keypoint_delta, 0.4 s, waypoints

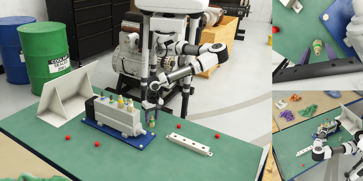R 96 762 1048, -1 100 0, -88 0 -48, 50. Base. Camera 809, 1 48 87, 100 -1 0

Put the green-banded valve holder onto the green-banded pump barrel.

R500521500500501500500501500 B500500500
